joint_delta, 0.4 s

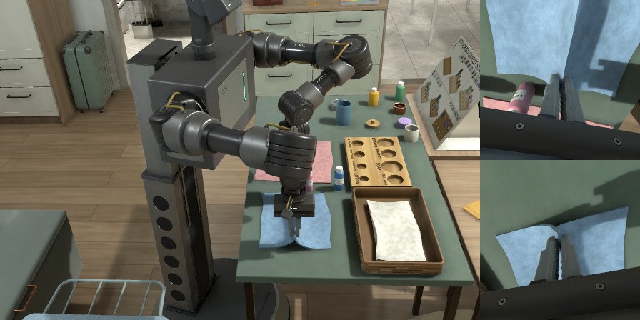R joints 103 23 -123 133 -61 -10 -93, 372 -188 55, 0 0 -100, -96 -30 0, 6. L joints 98 -6 -112 128 -67 -7 148, 309 20 55, 0 0 -100, -96 -29 0, 5. Torso joints 726. Base. Camera 704 -1278 1081, -34 76 -56, 93 37 -6

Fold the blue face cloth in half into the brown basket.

R568521530530487572515501 L567508550520502572522498 T498 B500500500
